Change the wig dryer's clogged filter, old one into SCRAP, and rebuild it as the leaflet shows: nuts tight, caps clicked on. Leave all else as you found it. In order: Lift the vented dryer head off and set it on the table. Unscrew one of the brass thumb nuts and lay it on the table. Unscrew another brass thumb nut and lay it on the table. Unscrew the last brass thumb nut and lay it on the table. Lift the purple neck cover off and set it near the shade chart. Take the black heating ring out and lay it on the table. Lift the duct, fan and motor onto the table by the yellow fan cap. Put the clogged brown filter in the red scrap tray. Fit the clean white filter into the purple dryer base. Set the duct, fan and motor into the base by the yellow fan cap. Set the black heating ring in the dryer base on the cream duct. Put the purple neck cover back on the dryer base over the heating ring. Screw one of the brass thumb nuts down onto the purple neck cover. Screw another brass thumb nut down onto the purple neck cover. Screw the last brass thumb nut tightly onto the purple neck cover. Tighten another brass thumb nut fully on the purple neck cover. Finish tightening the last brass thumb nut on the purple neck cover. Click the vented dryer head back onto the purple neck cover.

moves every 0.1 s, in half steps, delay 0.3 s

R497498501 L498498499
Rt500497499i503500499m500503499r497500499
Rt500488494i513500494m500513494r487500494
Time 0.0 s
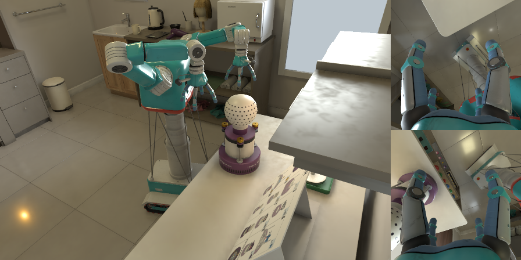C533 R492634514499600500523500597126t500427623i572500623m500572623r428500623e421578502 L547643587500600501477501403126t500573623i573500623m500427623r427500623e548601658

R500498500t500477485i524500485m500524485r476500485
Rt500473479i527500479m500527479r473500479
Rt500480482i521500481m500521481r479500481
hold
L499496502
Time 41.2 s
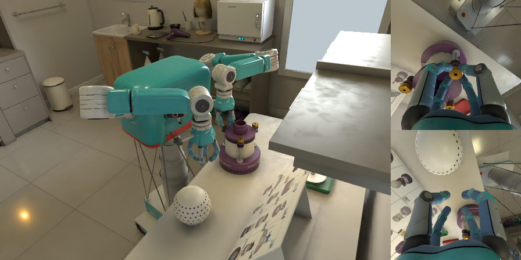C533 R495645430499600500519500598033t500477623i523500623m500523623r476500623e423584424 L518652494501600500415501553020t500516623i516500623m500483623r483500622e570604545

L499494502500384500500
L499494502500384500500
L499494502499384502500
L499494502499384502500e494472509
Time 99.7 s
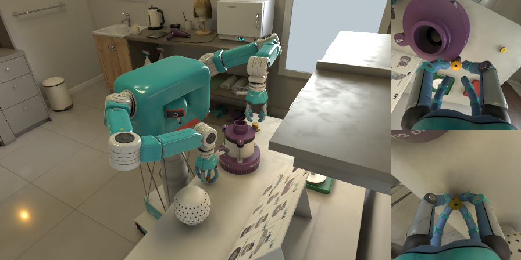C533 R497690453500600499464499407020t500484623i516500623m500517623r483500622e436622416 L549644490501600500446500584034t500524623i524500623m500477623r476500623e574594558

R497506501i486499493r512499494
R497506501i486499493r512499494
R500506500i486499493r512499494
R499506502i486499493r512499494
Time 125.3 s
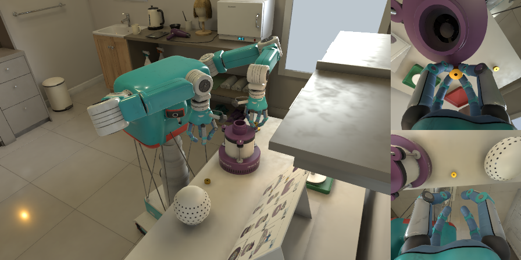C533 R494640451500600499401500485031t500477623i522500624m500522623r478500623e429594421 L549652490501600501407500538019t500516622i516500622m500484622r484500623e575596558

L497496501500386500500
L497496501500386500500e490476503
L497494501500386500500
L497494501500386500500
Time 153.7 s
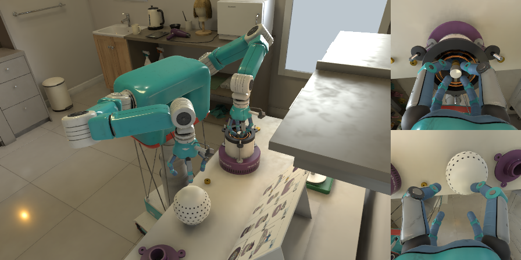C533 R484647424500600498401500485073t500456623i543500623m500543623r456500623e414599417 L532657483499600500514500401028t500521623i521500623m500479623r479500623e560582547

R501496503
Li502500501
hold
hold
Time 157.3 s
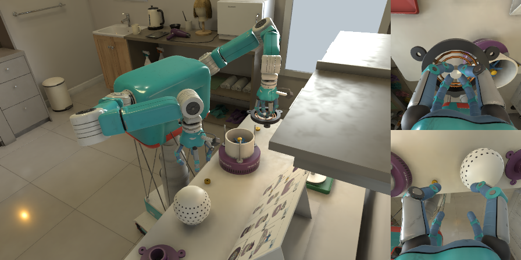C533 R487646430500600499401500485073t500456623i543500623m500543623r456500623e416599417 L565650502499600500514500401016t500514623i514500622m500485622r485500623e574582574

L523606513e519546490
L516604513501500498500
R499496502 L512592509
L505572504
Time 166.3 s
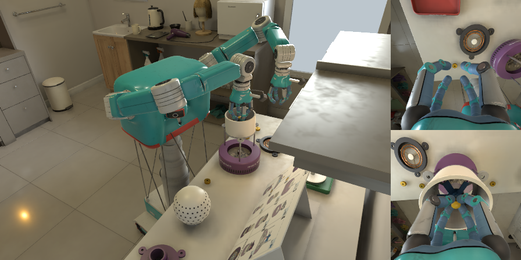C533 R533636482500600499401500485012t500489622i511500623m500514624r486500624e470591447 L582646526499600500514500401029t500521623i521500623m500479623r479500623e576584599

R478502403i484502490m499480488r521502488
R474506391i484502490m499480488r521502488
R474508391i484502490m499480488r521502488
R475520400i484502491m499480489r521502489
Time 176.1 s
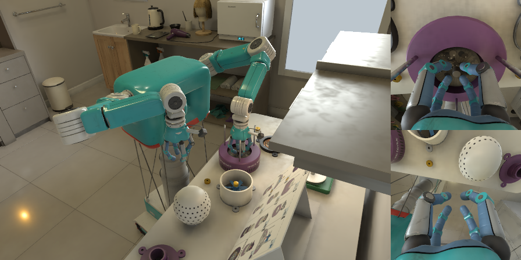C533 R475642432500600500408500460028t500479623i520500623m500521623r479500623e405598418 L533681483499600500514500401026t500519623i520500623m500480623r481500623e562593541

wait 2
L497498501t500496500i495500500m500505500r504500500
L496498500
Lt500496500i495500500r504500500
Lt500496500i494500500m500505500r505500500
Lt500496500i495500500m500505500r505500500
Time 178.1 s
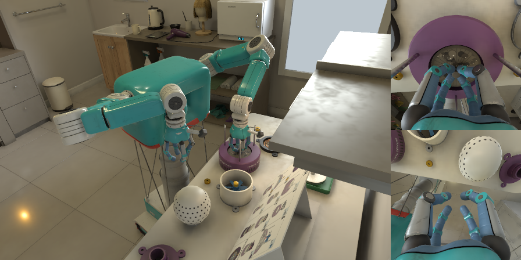C533 R475642432500600500408500460028t500479623i520500623m500521623r479500623e405598418 L532676484499600500514501401009t500512622i511500622m500490622r488500622e561588543

L517398507
L533422513
L557450518
L577478524
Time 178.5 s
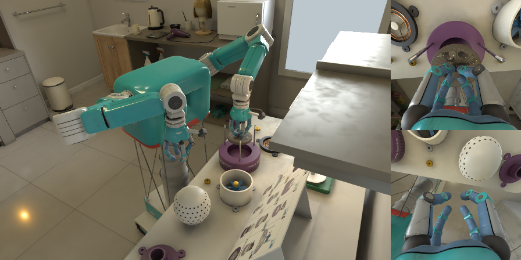C533 R475642432500600500408500460028t500479623i520500623m500521623r479500623e405598418 L533652483499600500514500401009t500512622i511500622m500490622r489500622e560579550

L600494529e535508546
L616502533
L621512537
L619524536
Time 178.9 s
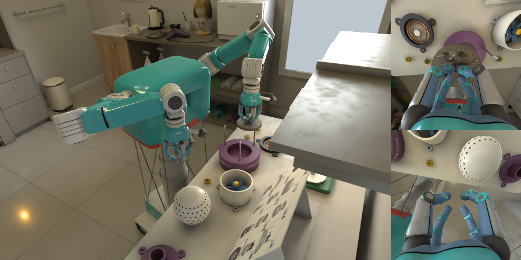C533 R475642432500600500408500460028t500479623i520500623m500521623r479500623e405598418 L547644488499600500514500401009t500512622i511500622m500490622r489500622e566579559

L615534535501500498500
L612544533
L613548534
L613548534i463501466m500536466r536501467
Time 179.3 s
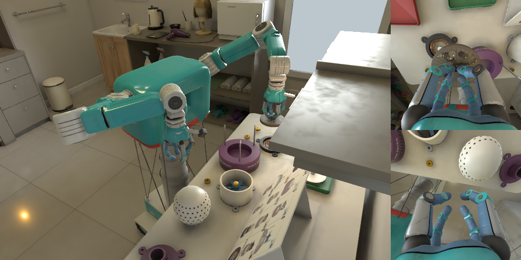C533 R475642432500600500408500460028t500479623i520500623m500521623r479500623e405598418 L573648495499600500514500401009t500512622i511500622m500490622r489500622e574586568

L612548533e518538509
L610548533
L612546533
L607548534
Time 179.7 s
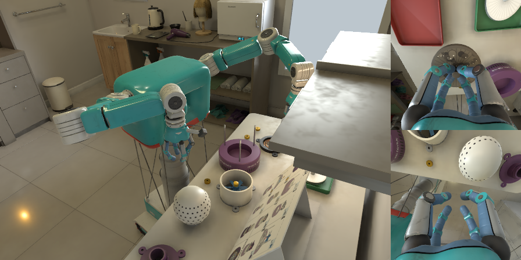C533 R475642432500600500408500460028t500479623i520500623m500521623r479500623e405598418 L598659502499600500514501401009t500512622i511500622m500490622r489500622e580595572

L590552527
L571554522
L542550514
L517542507
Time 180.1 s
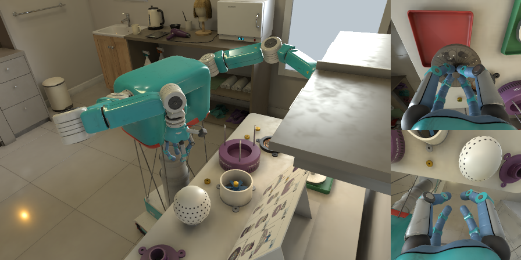C533 R475642432500600500408500460028t500479623i520500623m500521623r479500623e405598418 L622670509499600500514500401009t500512622i511500622m500490622r489500622e582607568

L504522501
L500504500
hold
Li463501467r536501468
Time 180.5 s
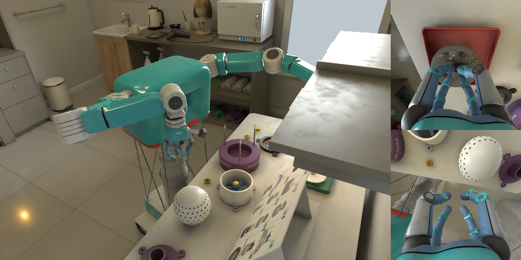C533 R475642432500600500408500460028t500479623i520500623m500521623r479500623e405598418 L630681512499600500514500401009t500512622i511500622m500490622r489500622e583615565

hold
Li463501467r536501468
Li463501467r536501468
L499494502i463501467r536501468
Li464501467r536501468
Li464501467r536501468
Li464501467r536501468
Li464501467m500536465r536501468
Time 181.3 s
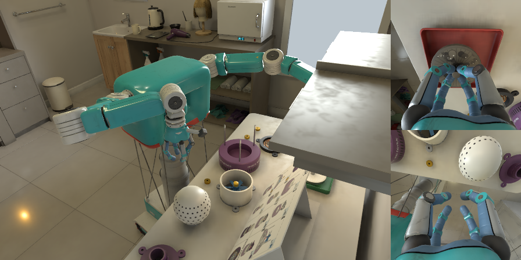C533 R475642432500600500408500460028t500479623i520500623m500521623r479500623e405598418 L630681512499600500514500401009t500512622i511500622m500490622r489500622e583614565

L498498499i464501467r536501468
L494500498i464501467r536501468
L493502497i464501467r536501468
L494502498i464501467r536501468
L495502496i464502467r536502468
L495504496i464502467r536502468
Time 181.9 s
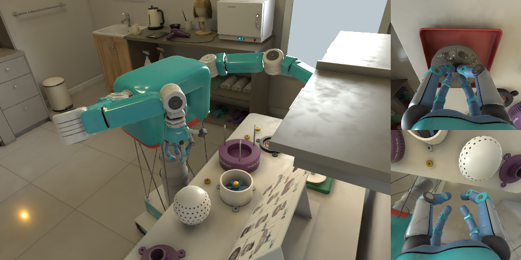C533 R475642432500600500408500460028t500479623i520500623m500521623r479500623e405598418 L629682511499600500514500401009t500512622i511500622m500490622r489500622e583615565

L495502496i464502467r536502468
L493502497t500474481i464502467r536502468
L494504498i464502467r536502468
L498506499i464502467r536502468
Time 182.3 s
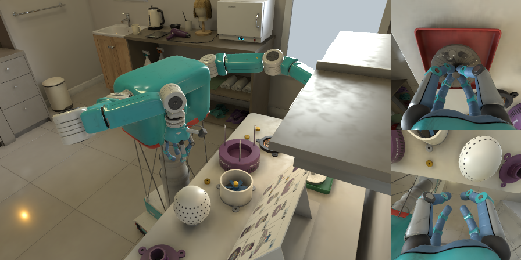C533 R475642432500600500408500460028t500479623i520500623m500521623r479500623e405598418 L628683510499600500514500401009t500512622i511500622m500490622r489500622e582615565

L498506499i464502467r536502468
L497506501i464502467r536502468
L499506502i464502467r536502468
L499506502i464502467r536502468
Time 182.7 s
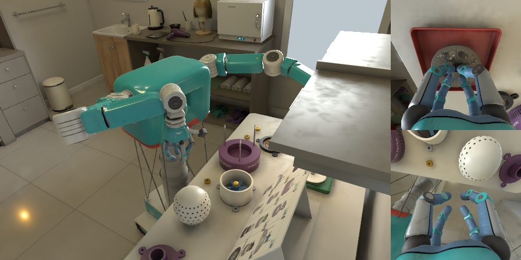C533 R475642432500600500408500460028t500479623i520500623m500521623r479500623e405598418 L628685509499600500514500401009t500512622i511500622m500490622r489500622e582616564

L497506501i464502467r536502468
L497506501i464502467r536502468
L499506502i464502467r536502468
L499506502i464502467r536502468
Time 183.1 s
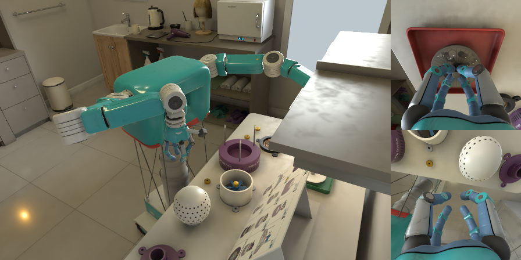C533 R475642432500600500408500460028t500479623i520500623m500521623r479500623e405598418 L628687510499600500514500401009t500512622i511500622m500490622r489500622e583617564

L499506502i464502467r536502468
L499496502i464502467r536502468
Li464502467r536502468
Li464502467r536502468
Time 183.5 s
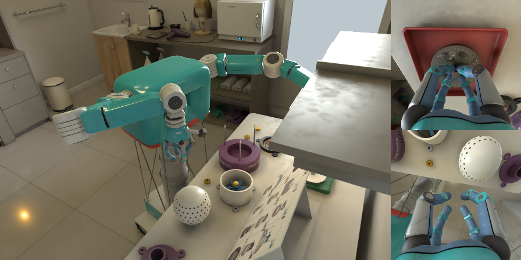C533 R475642432500600500408500460028t500479623i520500623m500521623r479500623e405598418 L628688510499600500514500401009t500512622i511500622m500490622r489500622e583618564

Li464502468r536502468
Li464502468r536502468
Li464502467r536502468
Lt500481487i472502479m500528477r528502479
Lt500494497i491501495m500510495r509501495
Lt500501500i501500500m500499500r499500500
Lt500502500i502500500m500498500r498500500
Lt500503500i503500500m500497500r497500500
Lt500504500i504500500m500496500r496500500
Lt500507500i508500500m500492500r493500500
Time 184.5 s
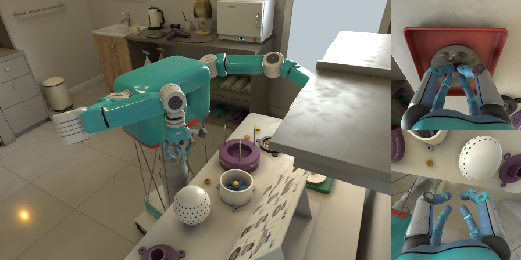C533 R475642432500600500408500460028t500479623i520500623m500521623r479500623e405598418 L628688510499600500514500401014t500514622i513500623m500487623r486500623e583618564

Lt500505500
L499494502
L499476502t500501500i502500500
L496454500t500500501
L486438503500504500500t500500501
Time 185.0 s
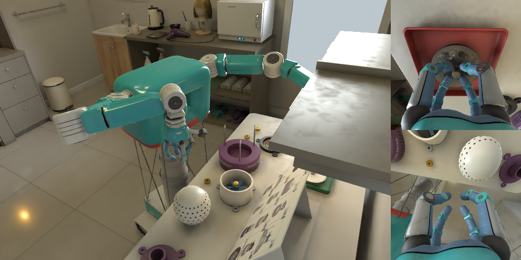C533 R475642432500600500408500460028t500479623i520500623m500521623r479500623e405598418 L628688510499600500514500401027t500521622i520500623m500480623r480500623e583618564

L470432510500508500500
L445434519500514500500
L421438527500520500500
L404438531500524500500
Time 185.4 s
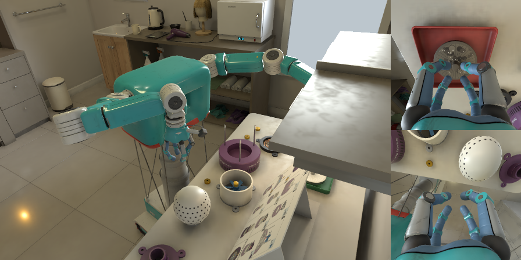C533 R475642432500600500408500460028t500479623i520500623m500521623r479500623e405598418 L626678510499600500512500401029t500521623i521500623m500479623r479500623e583610569

L397436532500526500500
L395436531500528500500
L395436531500528500500e482452555
L396436534499526502500
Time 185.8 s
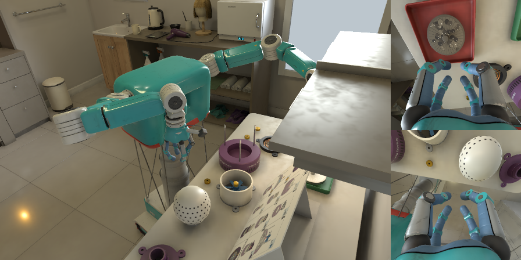C533 R475642432500600500408500460028t500479623i520500623m500521623r479500623e405598418 L609665516500600500497500400029t500521623i521500623m500479623r479500623e582597585

L399438533501526503500
L406442530502524501500
L416450527502522501500
L438462521501516503500
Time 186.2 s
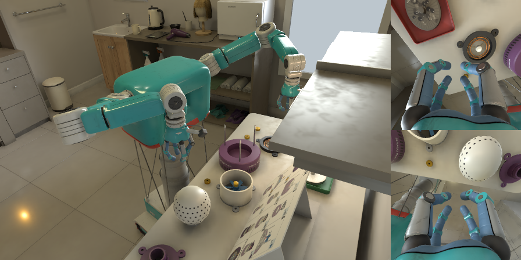C533 R475642432500600500408500460028t500479623i520500623m500521623r479500623e405598418 L586652523500600500477500403029t500521623i521500623m500479623r479500623e579588596

L458474513499510502500
L480486507
L493494502500502500500
hold
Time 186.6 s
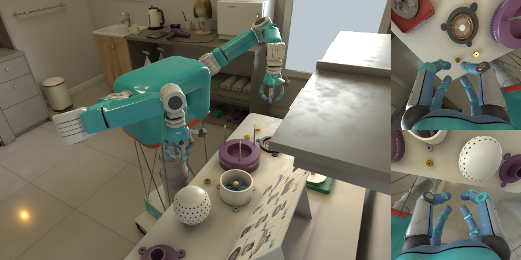C533 R475642432500600500408500460028t500479623i520500623m500521623r479500623e405598418 L571642528500600500463500407029t500521623i521500623m500479623r479500623e576585601

hold
hold
L499498502
hold
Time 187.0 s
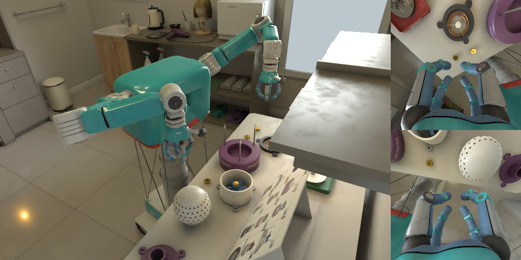C533 R475642432500600500408500460028t500479623i520500623m500521623r479500623e405598418 L569642528500600500462500407029t500521623i521500623m500479623r479500623e576584601

L499500502
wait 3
B499500497
B496500488
B493500474
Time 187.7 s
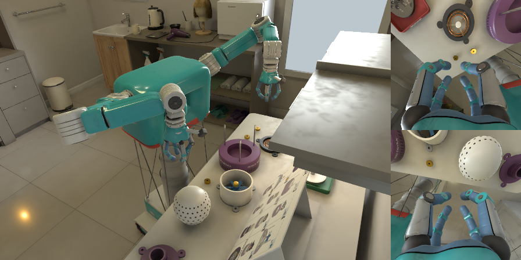C533 R475642432500600500408500460028t500479623i520500623m500521623r479500623e405598418 L569642528500600500462500407029t500521623i521500623m500479623r479500623e576585601

L496494500 B490500461
R495496502 B486499451
L498498499 B484497441
B482496431
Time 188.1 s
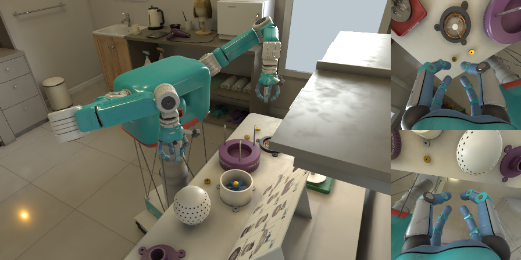C533 R466642433500600500406500466028t500479623i520500623m500521623r479500623e395598424 L566642523500600500456500410029t500521623i521500623m500479623r479500623e578584595

R498498499 B480495420
L498498499 B478494411
B478492403
L499498497 B479491398
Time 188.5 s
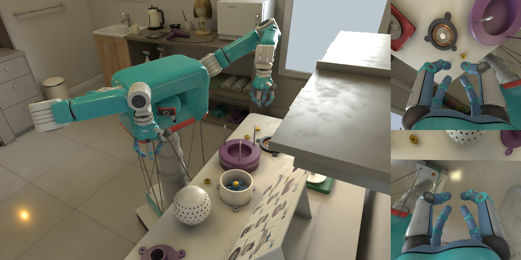C533 R444642439500600500402500480028t500479623i520500623m500521623r479500623e372598441 L557642513500600500443500418029t500521623i521500623m500479623r479500623e579584582

R498498499 B481489399
B483487403
B485486409
B487484418
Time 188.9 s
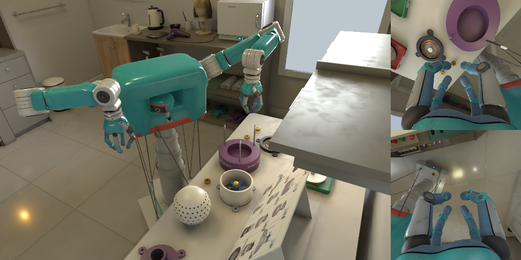C533 R416642452500600500400500501028t500479623i520500623m500521623r479500623e347598468 L542642500500600500428500431029t500521623i521500623m500479623r479500623e578584563

B489482429
R503498499 L502498501 B493480444
B496479460
hold
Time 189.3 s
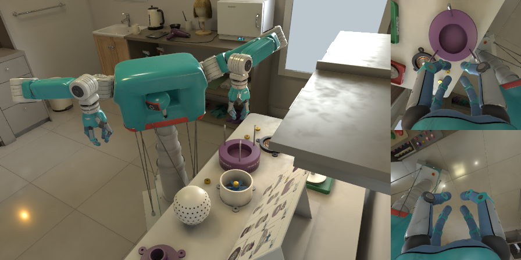C533 R397642464500600500402500518028t500479623i520500623m500521623r479500623e331598491 L529642490500600500417500444029t500521623i521500623m500479623r479500623e575584546

R503498499 L501498503
hold
L502496505500500500500
hold
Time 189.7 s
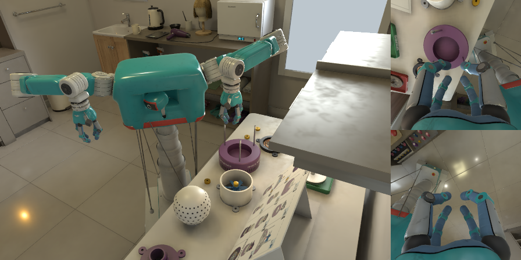C533 R390642467500600500403500525028t500479623i520500623m500521623r479500623e326598500 L523642484500600500413500451029t500521623i521500623m500479623r479500623e574584537

hold
L499498502
hold
hold
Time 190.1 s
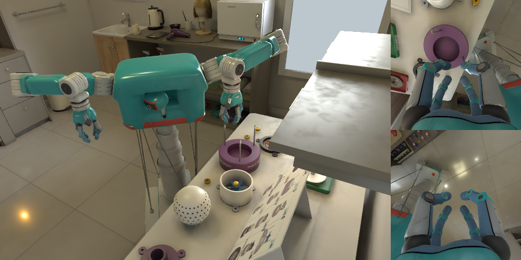C533 R390642467500600500403500525028t500479623i520500623m500521623r479500623e326598500 L524642485500600501413500451029t500521623i521500623m500479623r479500623e574585537

hold
L522506494500490500500t500498500i498500500m500502500r501500500 B500500500
L548516482500480500500t500493497i491500496m500509496r508500497
L576530472500468500500t500497499i496500499m500504499r503500499
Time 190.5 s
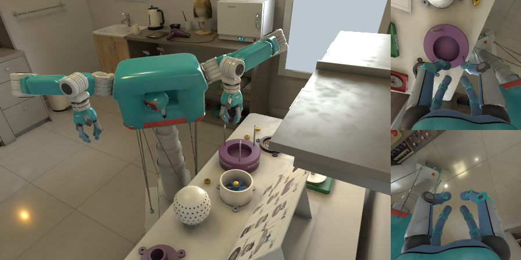C533 R390642467500600500403500525028t500479623i520500623m500521623r479500623e326598500 L524642485500600501413500450029t500521623i521500623m500479623r479500623e574585538

L594536464500458500500t500501501i501500501m500499501r500500501
R499496504 L604540460500454500500
L608544457500452500500
R499498502 L609546457498452499500t500501500e508520497
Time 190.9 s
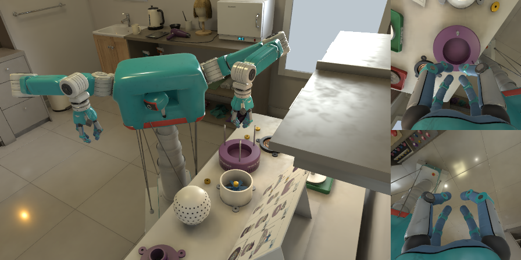C533 R390642467500600500403500524028t500479623i520500623m500521623r479500623e326598499 L539648479500600501427500432021t500517622i517500622m500483622r482500622e578589540

L609548459498452499500
L609550459498452499500
L607552458501454498500
L607552458501454498500
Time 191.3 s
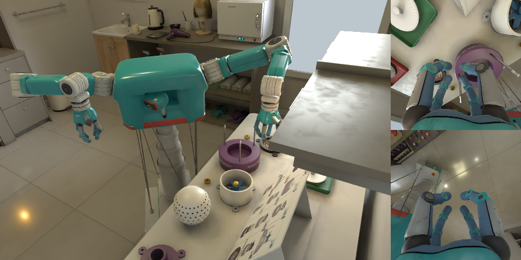C533 R390642467500600500403500524028t500479623i520500623m500521623r479500623e326598500 L562659470499600500456500410026t500519623i519500623m500481623r481500623e580595540

L604552460498454499500
L600548464498456499500
L591542467498460499500
L568530475498470499500
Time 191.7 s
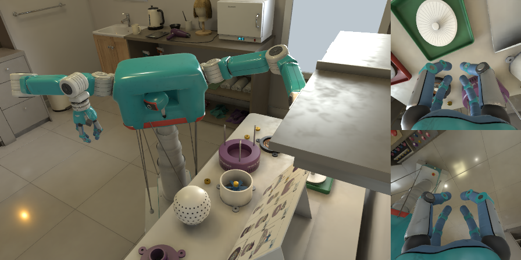C533 R390642467500600500403500525028t500479623i520500623m500521623r479500623e326598500 L586671460499600501489501401026t500520623i519500623m500481623r481500623e579603532

L547518484499480497500
L524506493499490497500
L507498498500496500500
R502498501 L503496503
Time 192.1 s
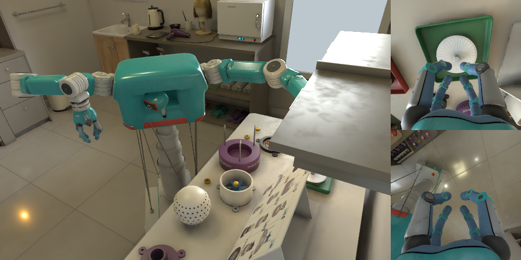C533 R390642467500600500403500525028t500479623i520500623m500521623r479500623e326598500 L601679454499600500513500401026t500520623i519500623m500481623r481500623e574614521

L500498504
hold
R499496502
hold
